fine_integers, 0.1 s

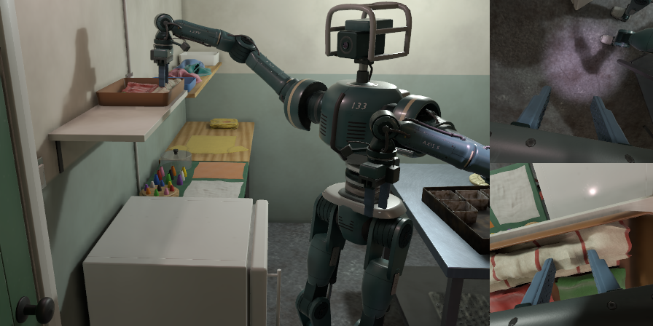R 402 -595 498, 4 -4 -100, 70 72 0, 46. L 368 310 294, 0 -1 -100, -100 -8 0, 56. Base. Camera 1318 919 773, -62 -72 -32, -76 65 0
40200,-59535,49806,11593,28613,-334,4600,36795,30978,29444,23035,-21280,30,5594,0,0,0

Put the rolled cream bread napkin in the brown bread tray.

40200,-59535,49606,11600,28611,-327,4600,36795,30976,29446,23036,-21282,31,5594,2,8,4
